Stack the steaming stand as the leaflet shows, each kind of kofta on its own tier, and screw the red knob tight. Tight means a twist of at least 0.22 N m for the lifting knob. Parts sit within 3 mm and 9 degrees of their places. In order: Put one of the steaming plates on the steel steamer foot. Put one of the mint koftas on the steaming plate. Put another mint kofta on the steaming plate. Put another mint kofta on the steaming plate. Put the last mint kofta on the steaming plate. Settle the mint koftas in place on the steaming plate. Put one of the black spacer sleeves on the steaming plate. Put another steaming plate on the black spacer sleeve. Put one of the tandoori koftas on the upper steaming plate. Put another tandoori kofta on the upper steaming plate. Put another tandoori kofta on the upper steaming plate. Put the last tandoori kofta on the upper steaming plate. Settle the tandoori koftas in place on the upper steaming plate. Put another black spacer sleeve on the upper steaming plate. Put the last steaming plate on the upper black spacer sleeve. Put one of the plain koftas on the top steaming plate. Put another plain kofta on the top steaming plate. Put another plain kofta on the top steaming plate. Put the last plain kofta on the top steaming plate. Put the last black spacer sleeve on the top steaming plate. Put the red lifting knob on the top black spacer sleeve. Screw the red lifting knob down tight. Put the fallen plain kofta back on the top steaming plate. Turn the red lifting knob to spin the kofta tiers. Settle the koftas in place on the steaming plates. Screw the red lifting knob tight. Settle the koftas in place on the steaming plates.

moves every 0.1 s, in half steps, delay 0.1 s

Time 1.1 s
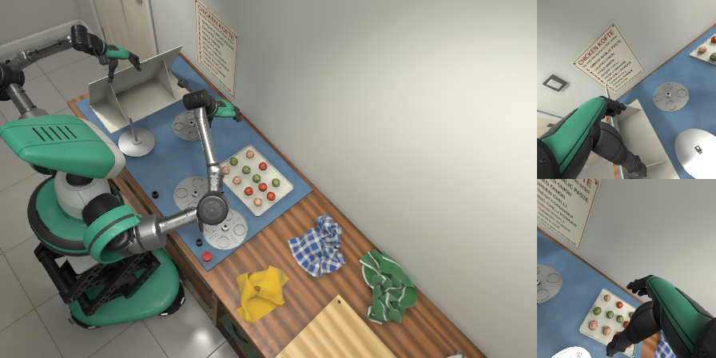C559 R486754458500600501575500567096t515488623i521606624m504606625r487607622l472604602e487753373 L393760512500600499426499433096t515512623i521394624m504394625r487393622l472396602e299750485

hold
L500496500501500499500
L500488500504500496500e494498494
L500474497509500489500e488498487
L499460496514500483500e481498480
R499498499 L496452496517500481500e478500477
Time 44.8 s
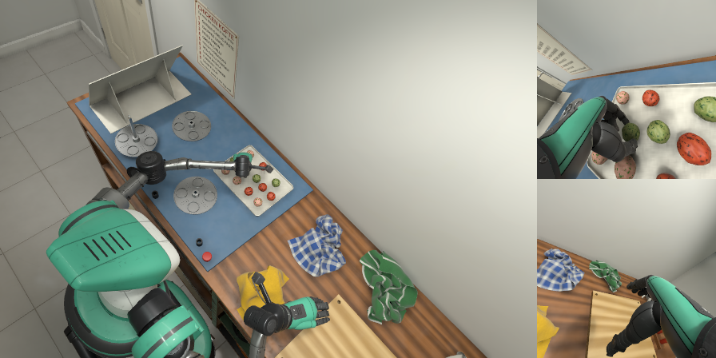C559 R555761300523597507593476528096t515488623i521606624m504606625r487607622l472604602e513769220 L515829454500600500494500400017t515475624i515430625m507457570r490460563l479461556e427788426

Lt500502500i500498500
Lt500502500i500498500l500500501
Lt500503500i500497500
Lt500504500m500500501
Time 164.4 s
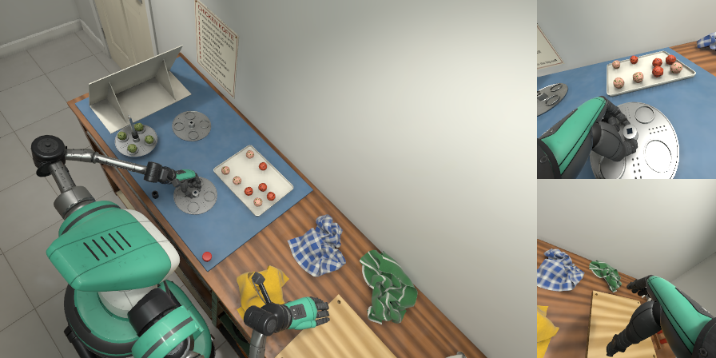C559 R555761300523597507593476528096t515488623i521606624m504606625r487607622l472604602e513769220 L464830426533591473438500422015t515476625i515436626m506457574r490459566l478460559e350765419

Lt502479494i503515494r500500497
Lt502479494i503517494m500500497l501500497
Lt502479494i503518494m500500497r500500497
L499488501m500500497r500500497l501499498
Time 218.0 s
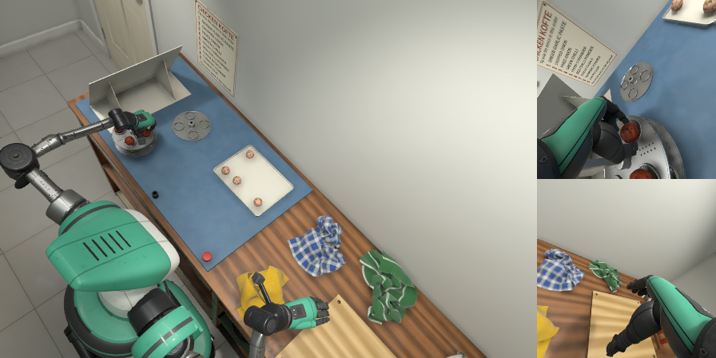C559 R555761300523597507593476528096t515488623i521606624m504606625r487607622l472604602e512769220 L409812483481597517431500427021t515478624i515430626m507456570r490459562l478460556e337755403

L500498500
hold
L500496500
L500494500
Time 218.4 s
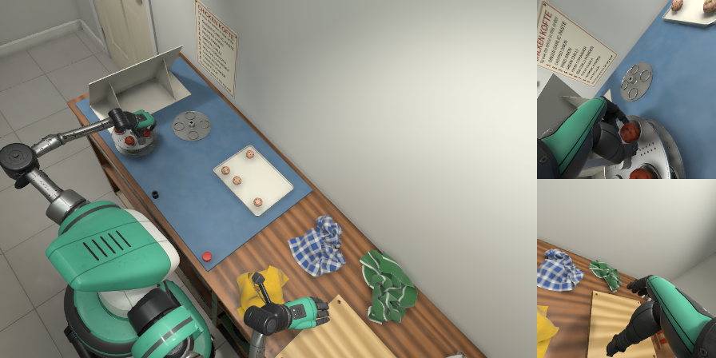C559 R555761300523597507593476528096t515488623i521606624m504606625r487607622l472604602e512769220 L409811483481597517431500427021t515478624i515430626m507456569r490459562l478460556e337755403

L501494504
L503498506
L506500506
L506500506
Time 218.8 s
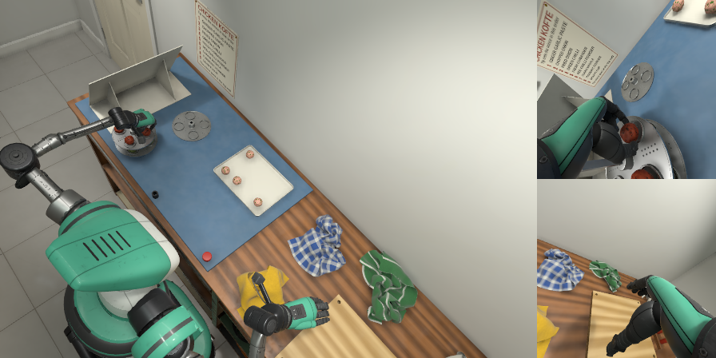C559 R555761300523597507593476528096t515488623i521606624m504606625r487607622l472604602e512769220 L409811484481597517431499427021t515478624i515430626m507456569r490459562l478460556e337755403

L503500506
L500502503
hold
L500502500
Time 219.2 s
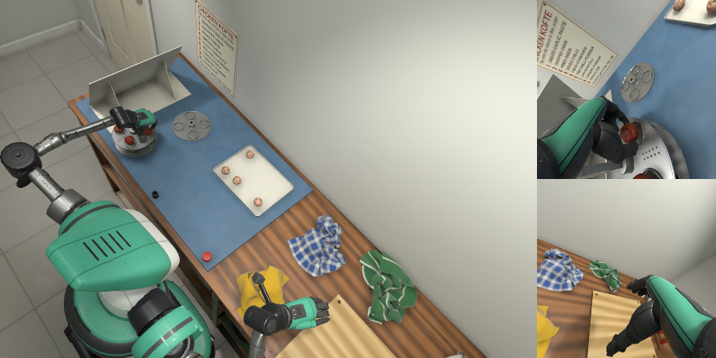C559 R555761300523597507593476528096t515488623i521606624m504606625r487607622l472604602e512769220 L410811485481597517431499427021t515478624i515430626m507456569r490459562l478460556e338756404

hold
hold
hold
Li501503500
Lt500499500i500501500
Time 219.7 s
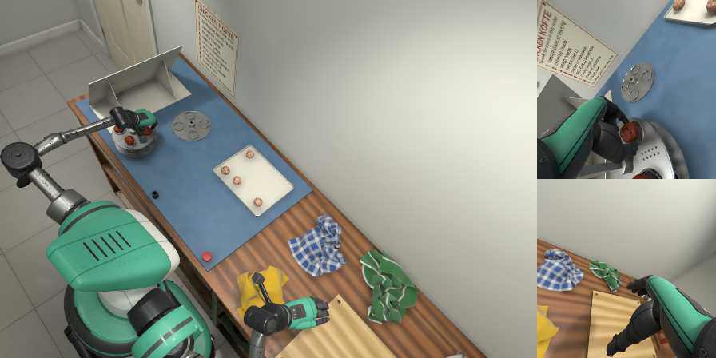C559 R555761300523597507593476528096t515488623i521606624m504606625r487607622l472604602e512769220 L410812485481597517431499427021t515478624i515430626m507456569r490459562l478460556e338756404

Lt500501500i500499500
Lt500502500i500499500
Lt500502500i500498500
Lt500503500i500497500
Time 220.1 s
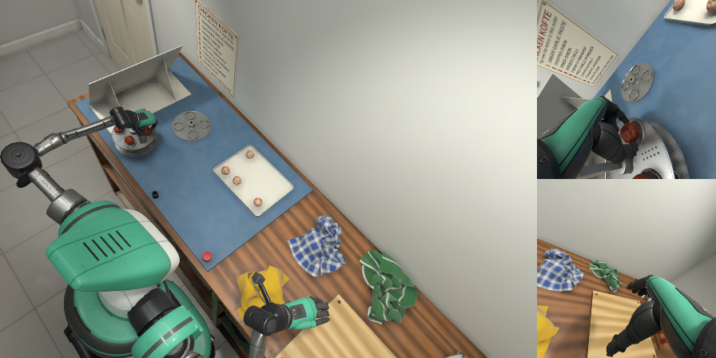C559 R555761300523597507593476528096t515488623i521606624m504606625r487607622l472604602e512769220 L410811485481597517431500427023t515480624i515428626m507456569r490459562l478460556e338756404

Lt500504500i500494500m500500501r500500501l500500501
Lt500502500m500500503r500500502
Li500498499m500500504r500501503l500500502
Lr500501503
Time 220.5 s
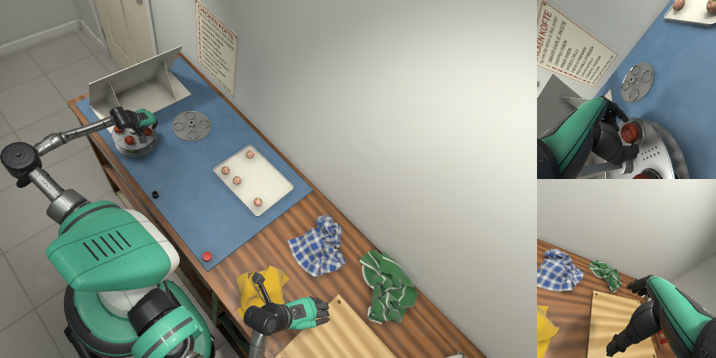C559 R555761300523597507593476528096t515488623i521606624m504606625r487607622l472604602e512769220 L410811485481597517431500427028t514483624i515423626m507456571r490459563l478460557e338756404

Lm499500502
hold
Ll500501501
hold
Ll501501501
hold
L500490497
L500470497500498500500
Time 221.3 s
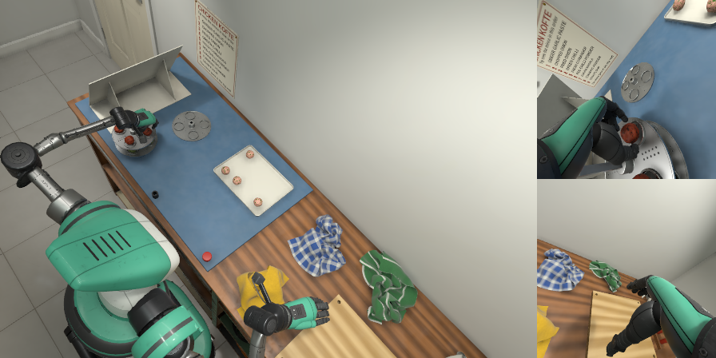C559 R555761300523597507593476528096t515488623i521606624m504606625r487607622l472604602e512769220 L410811485481597517431500427028t514483624i515423625m506456574r490460566l479461559e338756404

L499448496500490500500
L496436493499478499500
L495436489497466497500
L490444487496456496500
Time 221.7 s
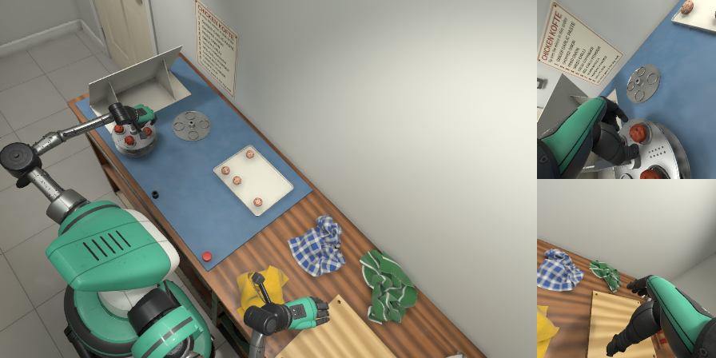C559 R555761300523597507593476528096t515488623i521606624m504606625r487607622l472604602e512769220 L410803484481597516437500423028t514483624i515423625m506456574r490460566l479461559e338755404

L486454488494452494500t501504500i500496500
L482460490495450491500
L476460492496450490500e503504506
L469458494496450487500
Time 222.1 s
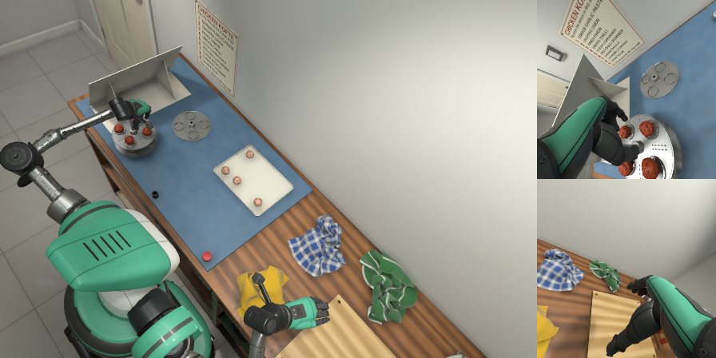C559 R555761300523597507593476528096t515488623i521606624m504606625r487607622l472604602e512769220 L407793481482598507464500407032t515485624i515420625m506456574r490460566l479461559e339755405

L463458496496452484500
L459460498496454482500
L460468499499454479500
L460478499502454479500
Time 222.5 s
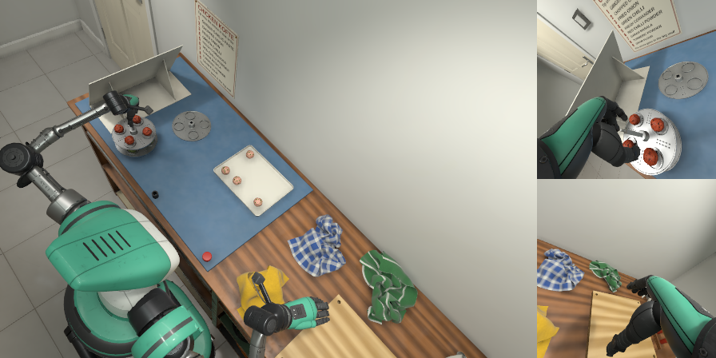C559 R555761300523597507593476528096t515488623i521606624m504606625r487607622l472604602e512769220 L401785480491600500497500400034t515487624i515419625m506456574r490460566l479461559e338754403

L462490501502454479500
L465502501505454479500
L469512499506454480500
L473522498507454482500
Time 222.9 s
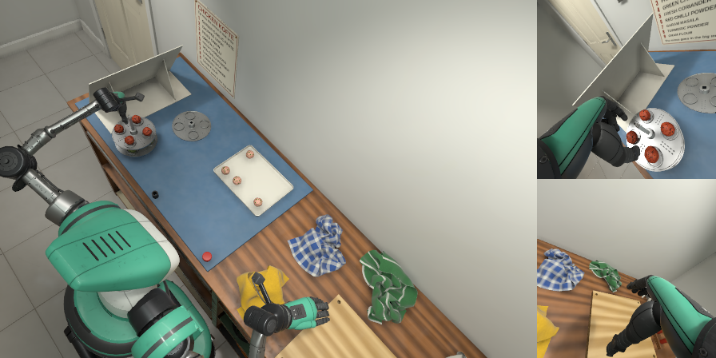C559 R555761300523597507593476528096t515488623i521606624m504606625r487607622l472604602e512769220 L394782480507600502529500404034t515487624i515419625m506456574r490460566l479461559e335752399

L476530498507454482500
L479534501510452482500
L482538501512452483500
L483540502512452486500
